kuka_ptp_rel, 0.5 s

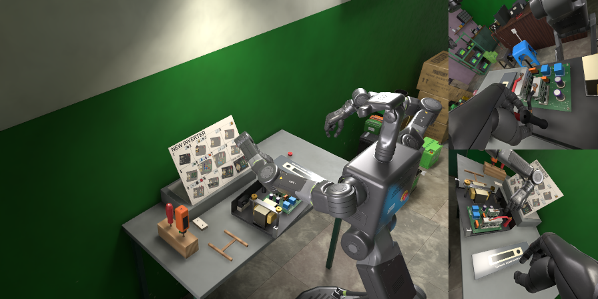R joints 130 84 -119 122 104 -60 -9, 369 -299 272, 0 0 -100, 71 71 0, 7, tips 15 31 124, 15 62 125, 6 43 74, -10 40 66, -21 39 60. L joints 72 0 -58 32 89 -101 -105, 517 15 108, 0 0 -100, 72 69 0, 12, tips 15 -28 124, 15 -66 125, 7 -45 64, -10 -42 57, -22 -41 52. Torso joints 365. Base. Camera -477 1252 1375, 59 -57 -57, -70 -71 -1

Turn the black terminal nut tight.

R: PTP_REL {A1 0.02, A2 0.00, A3 0.03, A4 0.06, A5 -0.03, A6 -0.02, A7 0.08}
R: GRIP(7.2)
L: PTP_REL {A1 -5.21, A2 6.88, A3 3.14, A4 14.92, A5 -0.67, A6 7.36, A7 18.70}
L: GRIP(16.9)
L: SET_thumb({thumb_x -0.2, thumb_y 9.1, thumb_z 1.1})
L: SET_index({index_x -0.7, index_y -9.9, index_z 2.2})
L: SET_middle({middle_x 0.1, middle_y -0.2, middle_z -1.0})
